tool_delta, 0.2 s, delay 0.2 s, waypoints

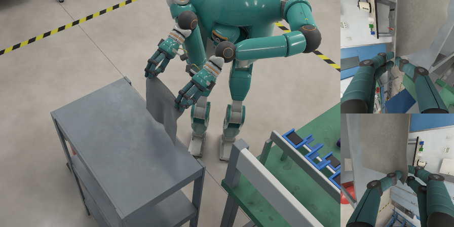R -59 1037 1019, -54 57 -61, -37 -82 -44, 0, tips 0 2 144, 12 25 145, -12 12 148. L 49 1037 869, -61 58 -54, 44 81 38, 0, tips 0 1 145, 12 -13 148, -12 -14 148. Camera 2152, 1 78 63, 100 -1 0

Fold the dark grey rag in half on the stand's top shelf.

R499500502500500500500t500512493i500496499m500483493 L499501500t500485492i500515494m500515494
